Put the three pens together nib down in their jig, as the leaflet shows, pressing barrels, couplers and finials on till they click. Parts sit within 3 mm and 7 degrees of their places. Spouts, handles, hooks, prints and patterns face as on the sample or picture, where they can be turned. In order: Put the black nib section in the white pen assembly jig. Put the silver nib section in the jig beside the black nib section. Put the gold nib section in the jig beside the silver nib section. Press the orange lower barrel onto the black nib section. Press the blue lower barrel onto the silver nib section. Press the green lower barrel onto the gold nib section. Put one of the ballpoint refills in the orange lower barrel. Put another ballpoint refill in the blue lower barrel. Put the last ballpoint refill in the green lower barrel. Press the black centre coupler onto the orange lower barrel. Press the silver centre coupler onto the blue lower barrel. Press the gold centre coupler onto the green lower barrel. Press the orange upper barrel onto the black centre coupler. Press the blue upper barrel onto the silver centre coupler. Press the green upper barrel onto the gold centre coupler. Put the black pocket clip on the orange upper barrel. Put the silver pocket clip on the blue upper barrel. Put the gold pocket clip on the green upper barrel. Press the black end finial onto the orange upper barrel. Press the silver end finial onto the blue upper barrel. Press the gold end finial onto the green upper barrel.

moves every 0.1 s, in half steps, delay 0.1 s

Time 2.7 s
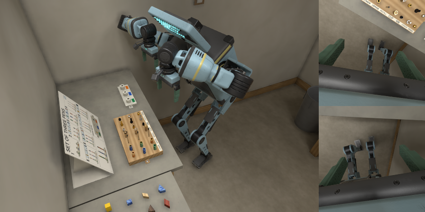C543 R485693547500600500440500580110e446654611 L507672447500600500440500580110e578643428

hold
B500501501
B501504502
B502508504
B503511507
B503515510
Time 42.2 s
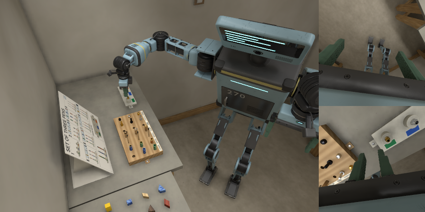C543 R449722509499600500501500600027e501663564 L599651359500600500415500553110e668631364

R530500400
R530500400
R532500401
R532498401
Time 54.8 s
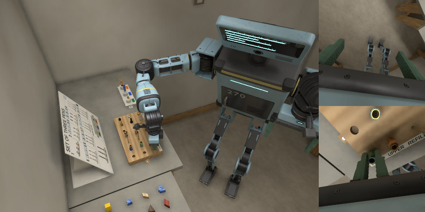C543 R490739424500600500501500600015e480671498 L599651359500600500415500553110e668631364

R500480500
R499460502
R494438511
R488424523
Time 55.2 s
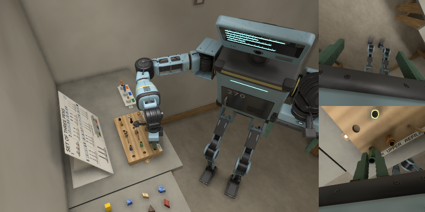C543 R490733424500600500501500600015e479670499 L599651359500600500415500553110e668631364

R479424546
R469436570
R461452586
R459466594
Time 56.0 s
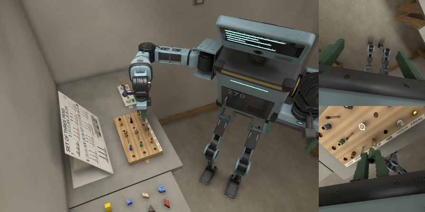C543 R475713457500600499501501600015e482663531 L599651359500600500415500553110e668631364

R456502597
R456502597
R458504598e540506572
R458504598e540512564 Le498502499
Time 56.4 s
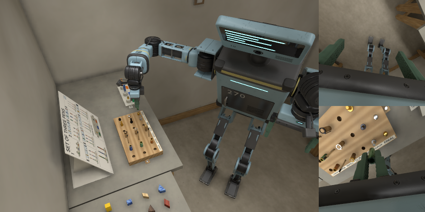C543 R466714479500600500501500600015e490663549 L599651359500600500415500553110e668631364

R456504597
R454506597
R455514599
R456514597
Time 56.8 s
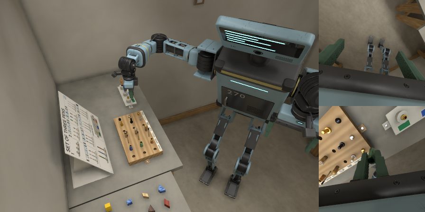C543 R457715501500600500501500600015e499665562 L599651359500600500415500553110e668631364

R459522594e530508531
R461530586
R472532560
R486530531
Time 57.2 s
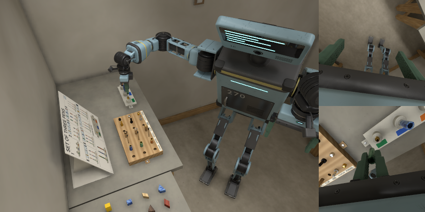C543 R448721521501600500501500600015e506666569 L599651359500600500415500553110e668631363

R496518511
hold
R500500500
hold
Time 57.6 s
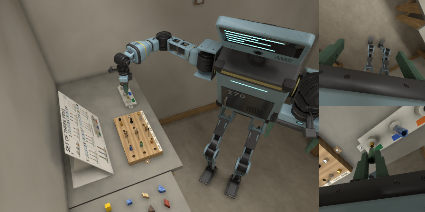C543 R447724523500600500501500600015e507666570 L599651359500600500415500553110e668631364

hold
R501520498
R500538500
R498534499
R498522499
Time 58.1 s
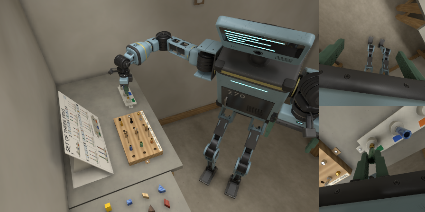C543 R447728523500600500501500600015e507666570 L599651359500600500415500553110e668631364

R501518503
R501522504
R501526504e500508500
R500530506
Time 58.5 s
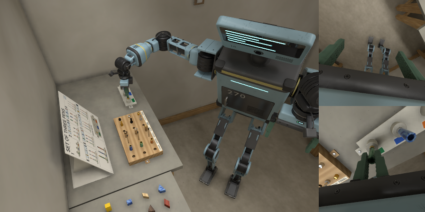C543 R447731523500600499501501600015e506666570 L600651359500600500415500553110e668631364

R500526506
hold
hold
R499512502
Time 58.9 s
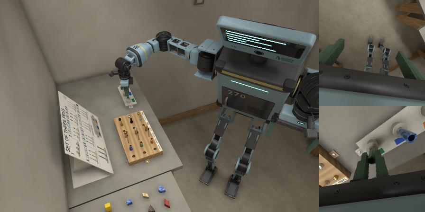C543 R447732523499600499501501600015e507667570 L600651359500600500415500553110e668631363

R498500499503500499512
R500498500
R500498500
hold
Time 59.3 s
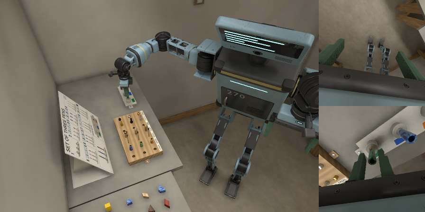C543 R447732523500600500501500600027e506666570 L599651359500600500415500553110e668631364

R500498500
R500490500
R500480500
R500472500
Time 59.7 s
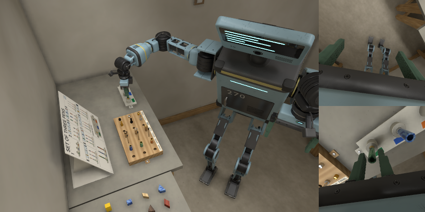C543 R447730523500600500501500600027e506666570 L599651359500600500415500553110e668631364

R504468495500500500492
R513470473
R524476447e485506487
R534484421
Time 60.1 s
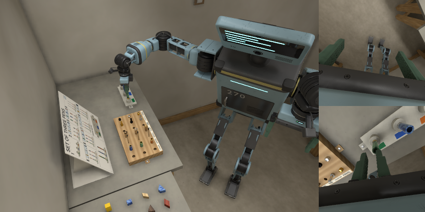C543 R449723519500600500501500600019e506665570 L599651359500600500415500553110e668631364

R542490404
R548494398
R548496398
R545496399
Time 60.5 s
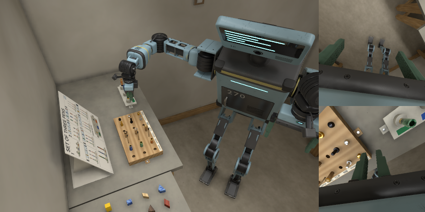C543 R458721498500600501501499600019e500665564 L599651359500600500415500553110e668631364

R545496399
R547496400
R548496398
R545496399
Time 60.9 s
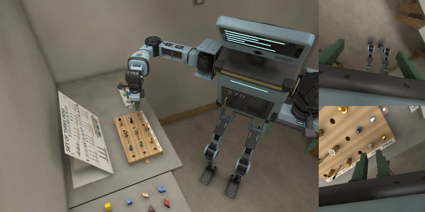C543 R468720476500600501501499600019e491664551 L599651359500600500415500553110e668631364

R545498399
R547500402e467490414
R543502407e475488416
R532506428498500499500
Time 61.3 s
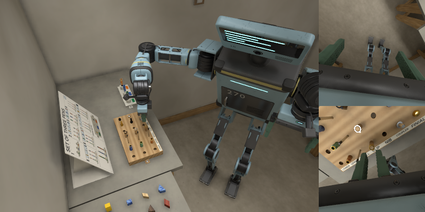C543 R478720454500600501501499600019e482664532 L599651359500600500415500553110e668631364

R521516456
R508510482
R503504497
hold
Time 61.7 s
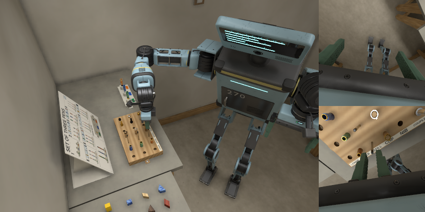C543 R481722445500600500501500600019e480663521 L599651359500600500415500553110e668631364

R500500500
R500504500
R502522501
R504540501
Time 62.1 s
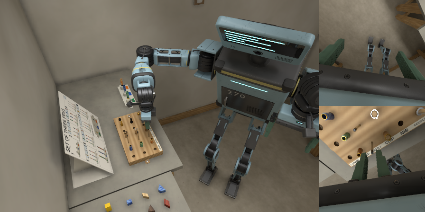C543 R482723445500600500501500600019e480664521 L599651359500600500415500553110e668631364

R502540501
R500530500
R500516500
hold
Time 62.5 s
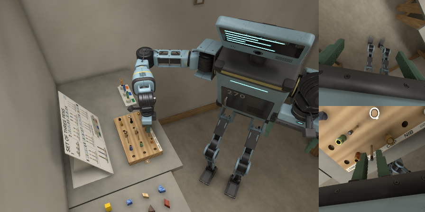C543 R482730445500600500501500600019e480666521 L599651359500600500415500553110e668631364

hold
R500500500500500500481
hold
hold
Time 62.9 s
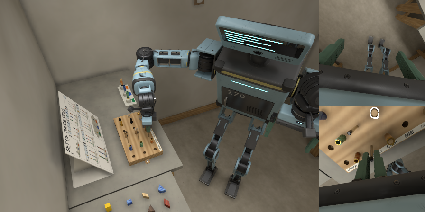C543 R482731445500600500501500600005e480666521 L599651359500600500415500553110e668631364

hold
R500498500
R500488500
R500478500
R500468500
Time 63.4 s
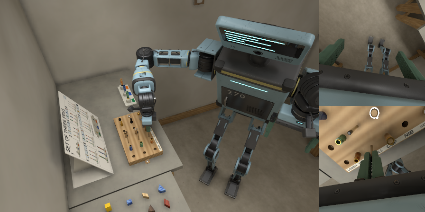C543 R482730445500600500501500600004e480666521 L599651359500600500415500553110e668631364

R499458502
R496438507
R492422518
R483418541
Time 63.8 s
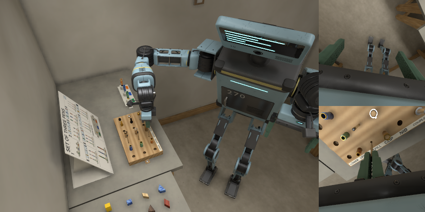C543 R482720446500600500501500600004e480663522 L599651359500600500415500553110e668631364

R472424560
R464438579
R461454588
R456468595
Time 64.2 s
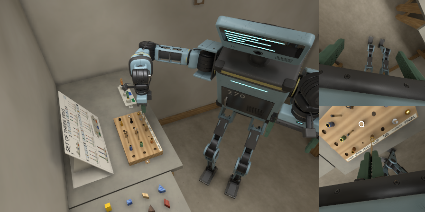C543 R476703459500600500501500600004e483661534 L599651359500600500415500553110e668631364

R456480597
R455488599
R455492599
R455498601e536518558
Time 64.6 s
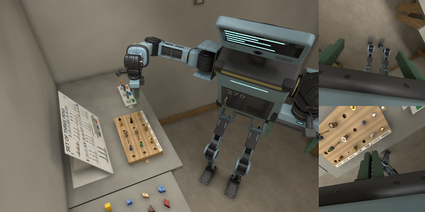C543 R467698480500600499500501600004e490663550 L599651359500600500415500553110e668631364

R455502599e535518553
R455504599e537516548
R455506599e539500542
R455510599e539488542
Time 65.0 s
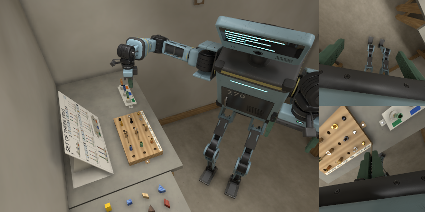C543 R457698502500600499500501600004e499666562 L599650359500600500415500553110e668631364

R455506599e533476534
R455506599e531472529
R455508599e528476524
R455506599e517486514
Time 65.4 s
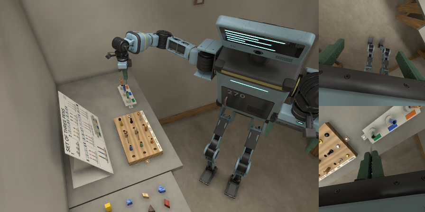C543 R448700524501600500501500600004e506662570 L599651359500600500415500553110e668631363

R455506599e508496507
R455508599
R459508594
R468506572
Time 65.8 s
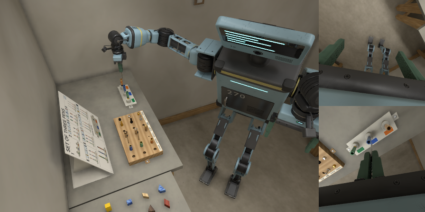C543 R438701547501600499501501600004e509660572 L599651359500600500415500553110e668631364

R479502546
R489502522
hold
hold
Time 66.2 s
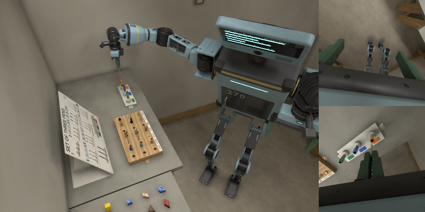C543 R433702558500600500501500600004e508659571 L599651359500600500415500553110e668631364

hold
R503510499
R504520499
R504524499
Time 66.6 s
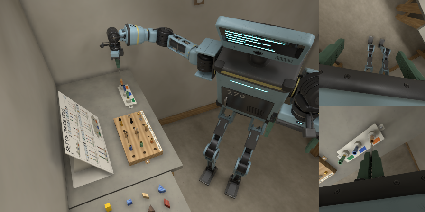C543 R433703558500600500501500600004e508659571 L599651359500600500415500553110e668631364

R502528501e503512503
R500546500
R498562499
R499560502
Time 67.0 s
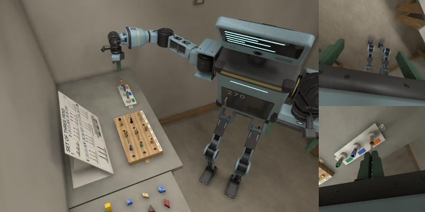C543 R434710558500600500501500600004e509661572 L599651359500600500415500553110e668632363

R500550500
R500536500
R500524500
R500518500
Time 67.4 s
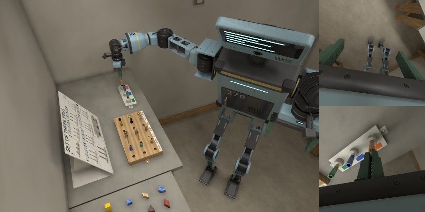C543 R434722558500600500501500600004e509662572 L599651359500600500415500553110e668631364

R500514500e500506500
Re502506501
R500502500
hold
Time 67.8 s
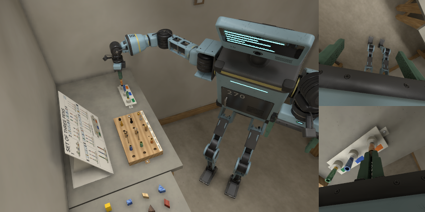C543 R434725558500600500501500600004e509663572 L599651359500600500415500553110e668631363

hold
R500500500500500500514
hold
hold
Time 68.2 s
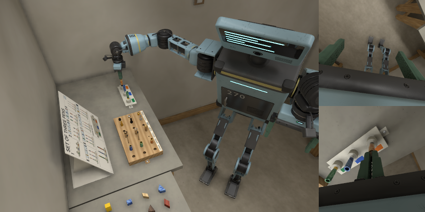C543 R434725558500600500501500600005e509663572 L599651359500600500415500553110e668632363

hold
R500494500
R500486500
R500476500
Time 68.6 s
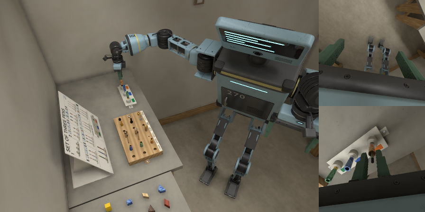C543 R434724558500600500501500600018e509663572 L599651359500600500415500553110e668632363

R500466500
R505466485
R514474456
R522486427e503504503
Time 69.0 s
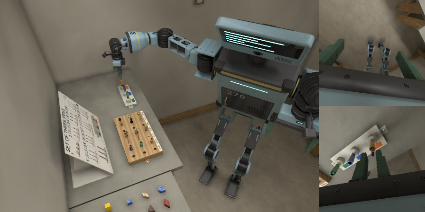C543 R434718557500600500501500600018e509662572 L599651359500600500415500553110e668632364

R528494406e495504496
R530500394e489500490
R533506393e485504487
R533502393e480504483
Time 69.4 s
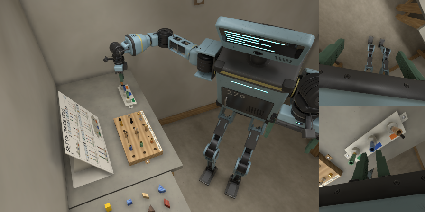C543 R440716538500600501500499600018e508662571 L599652359500600500415500553110e668632363

R533506393
R533504393
R533502393
R533502393
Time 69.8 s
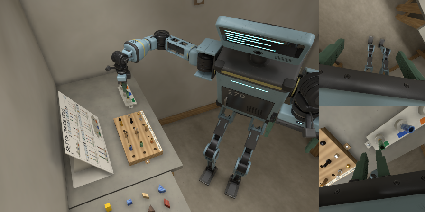C543 R447717514500600500501500600018e502662566 L599651359500600500415500553110e668631363

R533504393
R533504393
R533504393
R533504393
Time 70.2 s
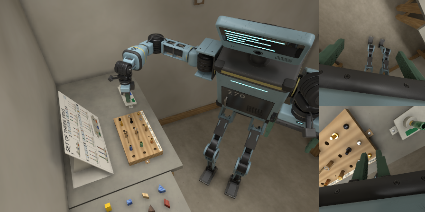C543 R454717490500600500501500600018e493663555 L599651359500600500415500553110e668631364

R533504393
R533504393
R533504393
R532504395e472502411
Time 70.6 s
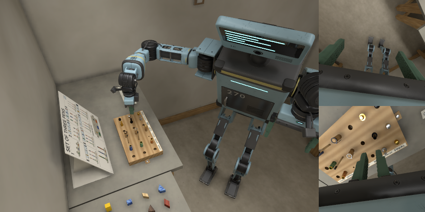C543 R461718466500600500501500600018e485665538 L599651359500600500415500553110e668631364

R531506397e477498408
R526510412
R519518441
R510516468
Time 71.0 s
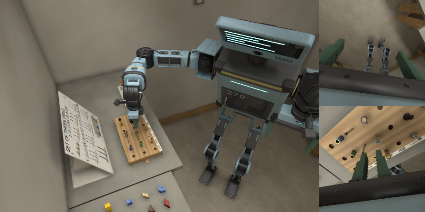C543 R467720444500600501501499600018e480666519 L599651359500600500415500553110e668632363

hold
hold
hold
R500500500
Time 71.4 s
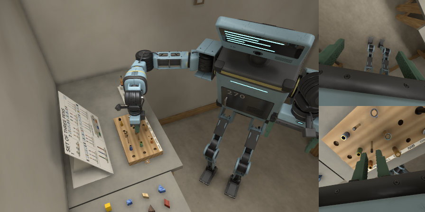C543 R468722440500600500501500600018e479667515 L599651359500600500415500553110e668631364

R498512499
R496532501
R497540501
R499534502
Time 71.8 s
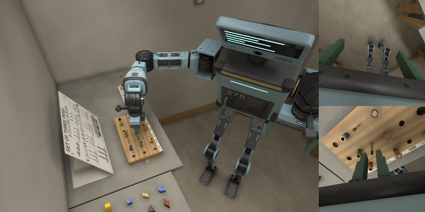C543 R468725440500600500501500600018e479668515 L599651359500600500415500553110e668631364

R500522500
hold
hold
R500500500500500500482
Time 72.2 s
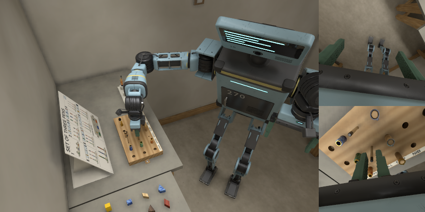C543 R468730440500600500501500600018e479669515 L599651359500600500415500553110e668631364

hold
hold
hold
R500498500
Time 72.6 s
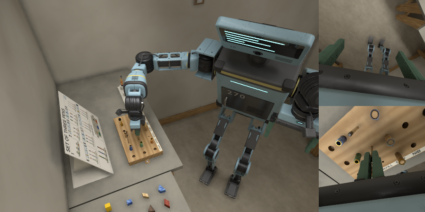C543 R468730440500600500501500600004e479669515 L599651359500600500415500553110e668631364

R500490500
R500478500
R500466500
R500456500
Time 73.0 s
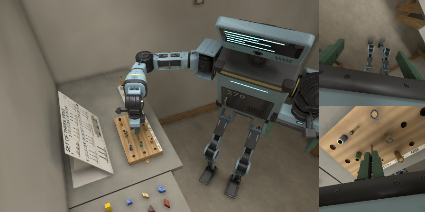C543 R468727440500600500501500600004e479669515 L599651359500600500415500553110e668631364

R498440508
R495424515
R489418534
R484422556
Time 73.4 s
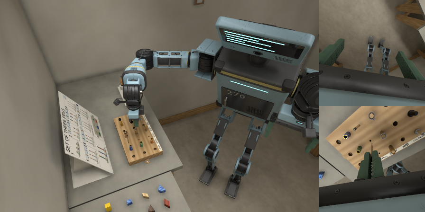C543 R467713443500600500500500600004e479666517 L599651359500600500415500553110e668631364

R478436575
R474452588
R472468594
R473478596
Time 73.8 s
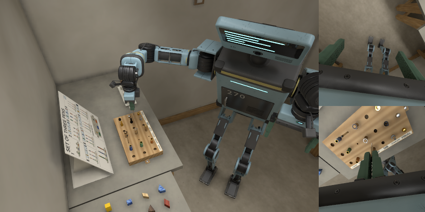C543 R462700460500600500501500600004e482663530 L599651359500600500415500553110e668631364

R472486600
R469494601
R470502600
R472504600
